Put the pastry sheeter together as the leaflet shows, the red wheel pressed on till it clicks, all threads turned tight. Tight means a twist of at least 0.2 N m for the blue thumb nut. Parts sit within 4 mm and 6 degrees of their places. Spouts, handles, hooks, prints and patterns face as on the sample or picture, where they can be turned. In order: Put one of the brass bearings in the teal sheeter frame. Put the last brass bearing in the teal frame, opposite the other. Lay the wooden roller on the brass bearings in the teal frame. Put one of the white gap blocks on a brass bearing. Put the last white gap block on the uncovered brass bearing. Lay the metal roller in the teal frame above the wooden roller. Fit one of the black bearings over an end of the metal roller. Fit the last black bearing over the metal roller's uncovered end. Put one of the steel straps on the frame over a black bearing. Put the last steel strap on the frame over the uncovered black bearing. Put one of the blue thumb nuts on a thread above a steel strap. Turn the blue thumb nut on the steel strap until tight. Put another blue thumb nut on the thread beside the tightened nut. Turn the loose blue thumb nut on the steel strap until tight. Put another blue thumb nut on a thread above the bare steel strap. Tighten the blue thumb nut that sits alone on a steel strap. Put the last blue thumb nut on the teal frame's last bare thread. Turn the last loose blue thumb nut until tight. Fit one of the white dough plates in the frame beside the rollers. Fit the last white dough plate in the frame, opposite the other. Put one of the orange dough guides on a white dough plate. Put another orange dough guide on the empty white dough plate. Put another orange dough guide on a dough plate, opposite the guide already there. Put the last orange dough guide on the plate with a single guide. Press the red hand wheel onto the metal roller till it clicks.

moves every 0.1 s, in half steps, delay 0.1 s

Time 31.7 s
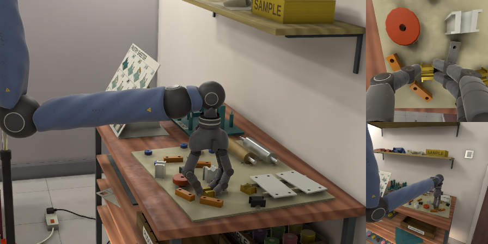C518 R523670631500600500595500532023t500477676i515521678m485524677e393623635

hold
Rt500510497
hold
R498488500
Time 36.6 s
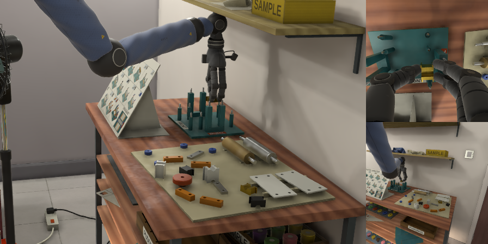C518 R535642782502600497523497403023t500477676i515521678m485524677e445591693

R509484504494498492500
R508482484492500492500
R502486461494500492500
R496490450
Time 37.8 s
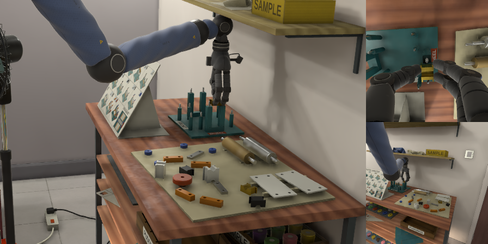C518 R538643771500600500522500402023t500477676i515521678m485524677e445595686

hold
hold
R496494499
hold
hold
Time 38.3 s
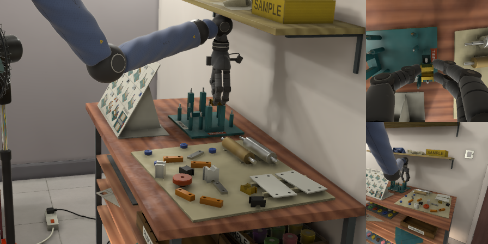C518 R538643771500600500522500402023t500477676i515521678m485524677e445595686

hold
R498500500502498500500
R498506500
R498508500
R498508500
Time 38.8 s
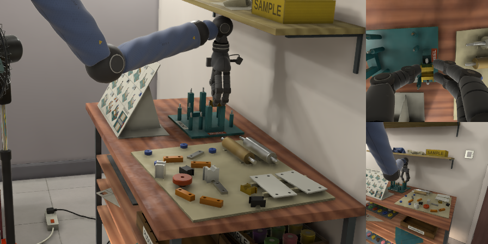C518 R538644771499600500522501403023t500477676i515521678m485524677e444595686

R498516500
R497524497
R497532497
R499540498
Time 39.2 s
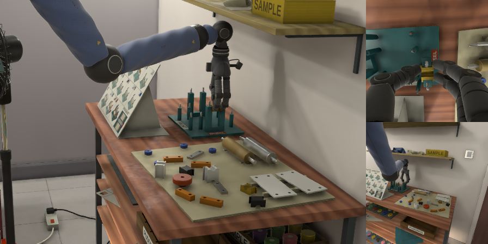C518 R538649771499600500523500403023t500477676i515521678m485524677e443596687

R498544500
R496542499
R499536498
R499528498
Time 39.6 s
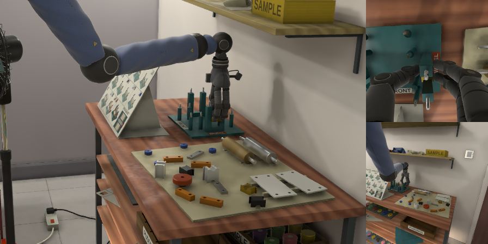C518 R538659771499600500522500403023t500477676i515521678m485524677e440596690

R498518500
R496512499
hold
R499496498
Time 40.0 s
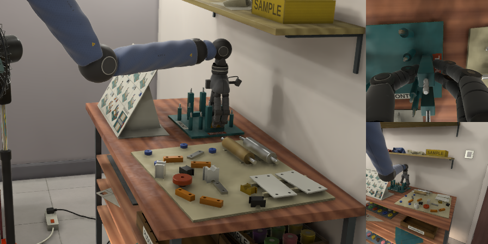C518 R538664771499600500523501403023t500477676i515521678m485524677e438596691

hold
Ri500490496m500494499
Rt500508497i500493497m500496499
Rt500503499i500498499m500498500
Rt500499500i500501500m500501500
Rt500498500i500502500m500502500
Rt500497500i500503500m500503500
Rt500496500i500504500m500504500
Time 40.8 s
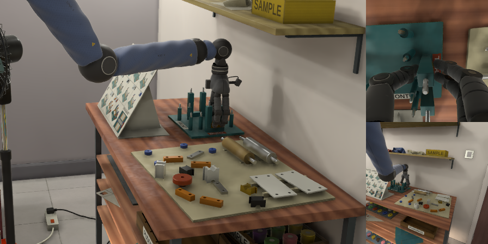C518 R538664771499600500523500403027t500475676i515522678m485526678e438596691

Rm500502500
Rt500497500i500504500
Ri500503500
hold
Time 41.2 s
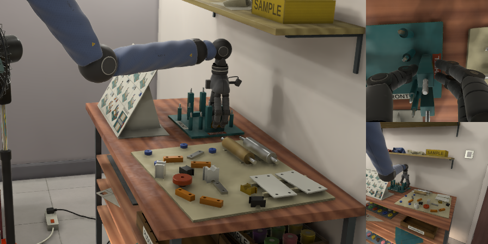C518 R538664771499600500523500403034t500471677i515527678m485528678e438596691

hold
R496484499
R496472499
R499460498
R499454498
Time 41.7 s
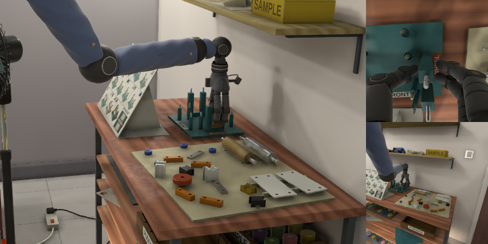C518 R538662771500600500523500403035t500470677i515528678m485528678e438597690

R498444500
R496440499
R498436500
R499444498
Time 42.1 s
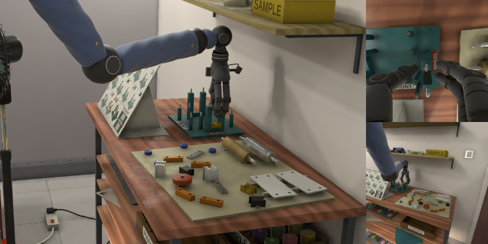C518 R538651771500600500522500403035t500470677i515528678m485528678e442596688

R502460486500494500500
R504480470500484500500
R506492454501474502500
R508496444501468502500
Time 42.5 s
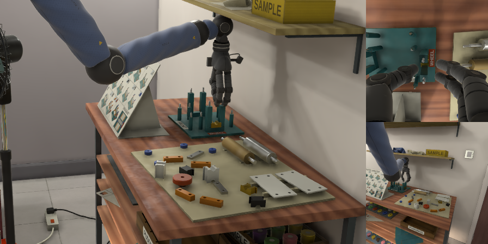C518 R539643768500600500528500404035t500470677i515528678m485528678e444596683

R509500440500464500500
R507506440500462500500
R506506446500462500500
R505508448498462500500
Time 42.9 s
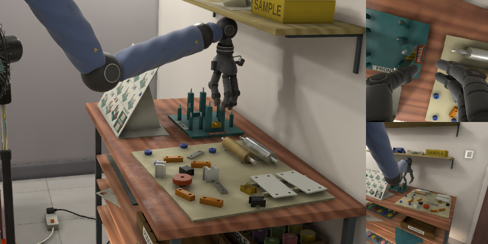C518 R541643756499600501552501414035t500470677i515528678m485528678e442600677

R507506450498462500500
R505510448500462500500
R504508452500462498500
R502508451499464498500
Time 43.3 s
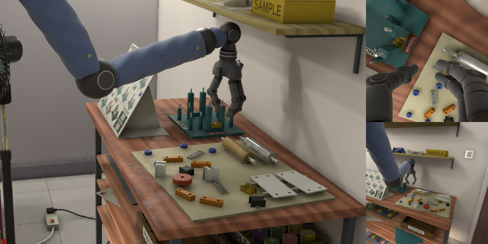C518 R543646745499600501574501432035t500470677i515528678m485528678e439604671

R502506451498462500500
R502506451500462500500
R502508451500462500500e485510494
R504506452498462500500e487510493
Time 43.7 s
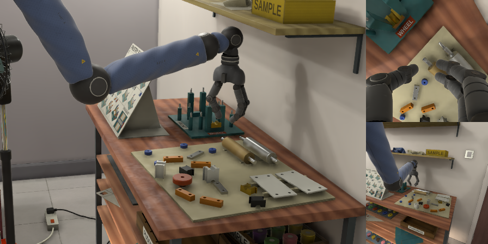C518 R544648735500600501590501456035t500470677i515528678m485528678e435607666

R504504452498462500500e492508490
R502504451500462500500
R503504449500462500500
R503502449500464500500
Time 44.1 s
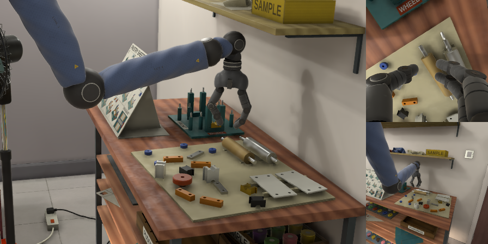C518 R545650724500600500599500483035t500470677i515528678m485528678e431610664

R505502450500464500500
R504504452498462500500
R502502451498462500500
R503502449500464500500t500498500i500502500m500501500
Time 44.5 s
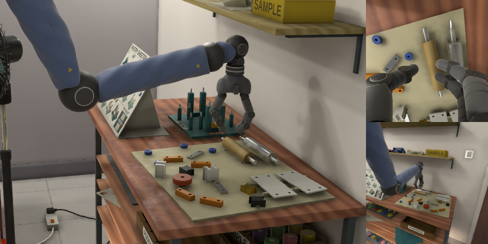C518 R546652714500600500599500511035t500470677i515528678m485528678e429611661

R503502447500464500500
R503502449500462500500m500502500
R502502451498462500500
R504502452498462500500t500499500i500501500
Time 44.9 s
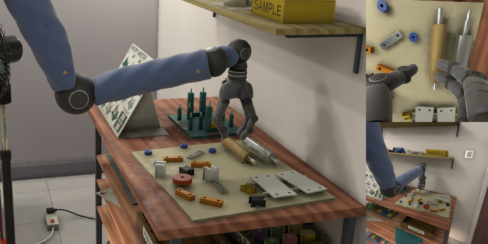C518 R547653703500600500592500538039t500469677i515530678m485529678e426613660

R505502450500462500500m500501500
R503500449500462500500t500499500i500501500m500501500
R503500449500462500500
R503502449498462500500t500499500i500501500m500501500
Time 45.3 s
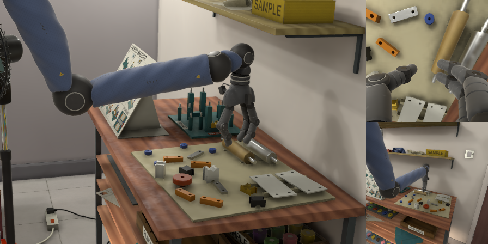C518 R548654692500600500578500563040t500468677i515531678m485531678e425613659

R503502449498462500500t500499500i500501500m500501500
R503502449500464500500t500499500i500502500m500501500
R503502449500464500500t500499500m500501500
R502502451498462500500t500499500m500501500
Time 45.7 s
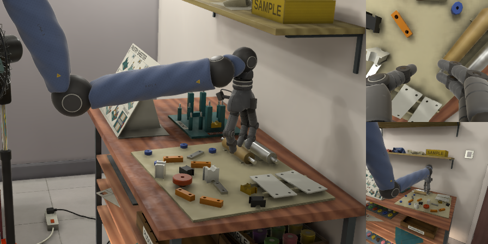C518 R549655681500600500557500582042t500467677i515532678m485532678e425613659

R503500449498462500500t500499500m500501500
R503500449500462500500t500497500i500503500m500503500
R503500449500462500500t500497500m500503500
R502500451498464500500
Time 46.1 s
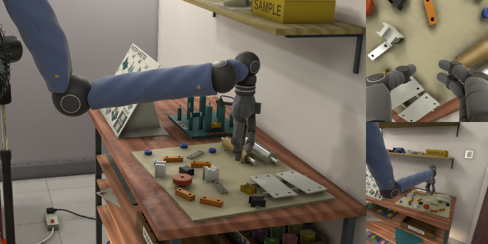C518 R550657671500600500531500595045t500465677i515533678m485533678e425613658

R503500449498464500500
R503500449500462500500
R502500451500462500500
R502500451500462500500
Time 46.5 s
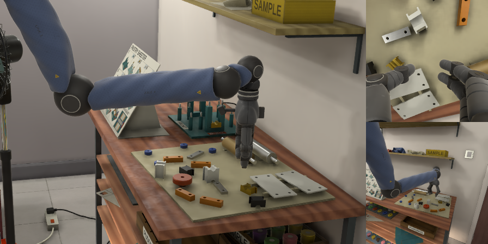C518 R552658660500600500504500600050t500463677i515535678m485535678e427613658

R502500451498462500500
R502500453498462500500e523490491
R502502453500462500500
R501502455500464500500
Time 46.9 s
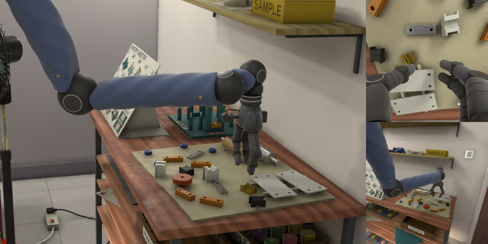C518 R552658650501600500475500597050t500463677i515536678m485535678e430612657

R500504459498464500500
R499508463498464501500
R500512469500466502500
R500510477500472502500
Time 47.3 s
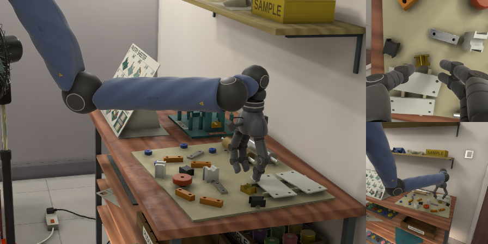C518 R553660641500600500450500586050t500463677i515536678m485535678e433610656

R499504487500484500500
hold
R496496499
hold
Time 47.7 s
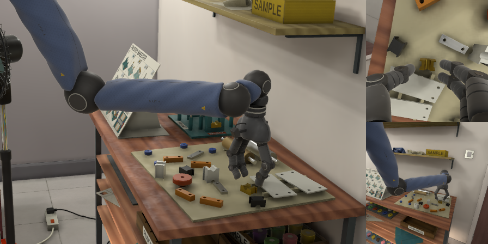C518 R553663638500600500438499579050t500463677i515536678m485535678e434610655

R496498499
R498508500
R498516500
R496520499
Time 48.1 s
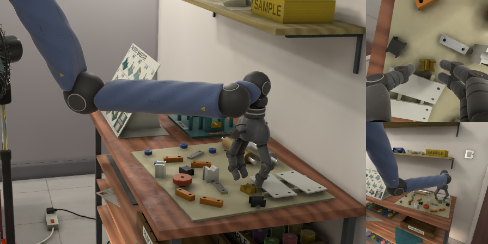C518 R553664638500600500439500579050t500463677i515536678m485535678e434610654

R496520501
R496520501
R498516500
R498508500
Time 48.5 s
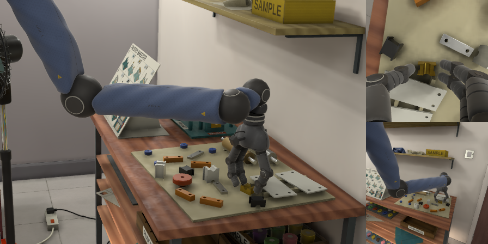C518 R553669638500600500439500579050t500463677i515536678m485535678e433611650

hold
hold
Rt500504500i500496500m500496500
Rt500505500i500495500m500495500
Rt500505500i500495500m500495500
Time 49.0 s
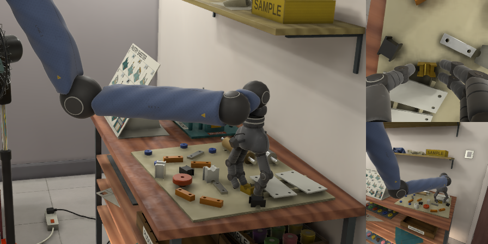C518 R553670638500600500439500579049t500464677i515535678m485535678e432611648

Rt500505500i500495500m500495500
Rt500505500i500495500m500495500
Rt500505500i500495500m500495500
Rt500505500i500495500m500499500
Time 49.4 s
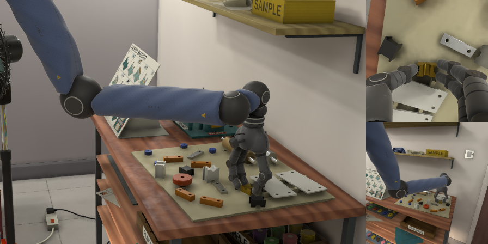C518 R553670638500600500439500579036t500471677i515529678m485529678e432611648

Rt500501500i500499500m500499500
Rt500504499i500497499m500496499
Rt500508497i500494498m500493498
Rt500511496i500491497m500491497
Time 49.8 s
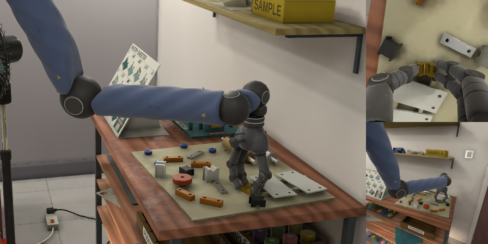C518 R553670638500600500439500579032t500472677i515527678m485527678e433611648

hold
Rt500511497m500491498
Rm500492498
Rt500507498i500494499m500494499
hold
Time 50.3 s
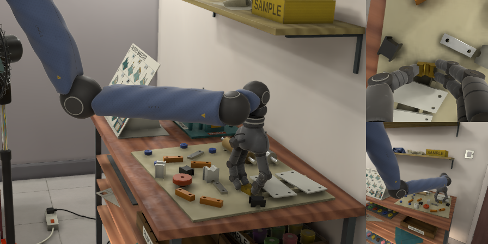C518 R553670638500600500439500579030t500474676i515526678m485526678e432611648

hold
R498496500
R500496500
hold
hold
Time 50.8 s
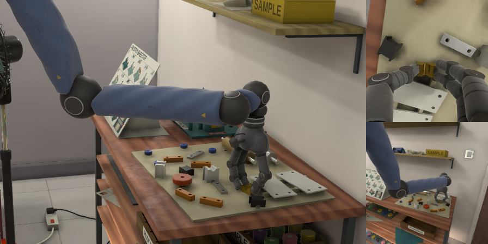C518 R553670638500600500439500579030t500473676i515526678m485526678e433611648

hold
R495486497
R492478492
R484482483
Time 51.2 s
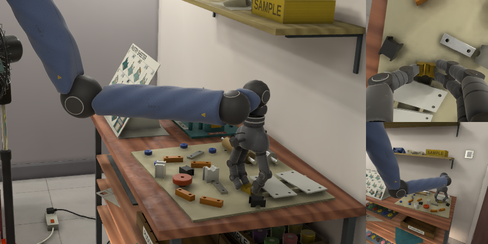C518 R553669638500600501439499579030t500473676i515526678m485526678e433611649

R479492476
R484504481t500508498i500493498m500493498
R492510490t500509497i500492498m500492498
Rt500511496i500491497m500491497
